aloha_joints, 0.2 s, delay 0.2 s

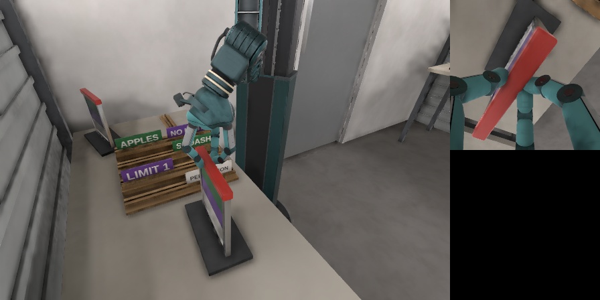R joints -24 14 104 -34 -92 -128, 476 109 212, 4 2 -100, -80 60 -2, 11, tips 0 -29 152, 5 3 151, -6 3 146. Torso joints 838. Base. Camera 828 346 519, -72 -42 -56, -50 87 -1
[-0.421, 0.242, 1.813, -0.597, -1.614, -2.235, 0.08, 0.000, -0.029, 0.152, 0.005, 0.003, 0.151, -0.006, 0.003, 0.146, 0.838, 0.000, 0.000, 0.000]

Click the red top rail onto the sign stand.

[-0.421, 0.241, 1.757, -0.596, -1.573, -2.207, 0.22, 0.000, 0.012, 0.129, -0.032, -0.018, 0.110, 0.021, -0.013, 0.120, 0.837, 0.000, 0.000, 0.000]
